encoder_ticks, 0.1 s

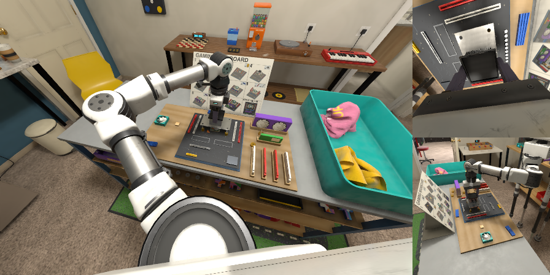R joints -39 102 85 103 77 93 47, 722 -112 942, 0 0 -100, 94 -35 0, 67. Torso joints 584. Base. Camera 246 -9 1370, 63 -7 -77, -11 -99 0
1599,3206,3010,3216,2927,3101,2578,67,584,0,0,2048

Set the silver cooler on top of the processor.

1595,3203,3013,3223,2935,3094,2576,57,584,0,0,2048
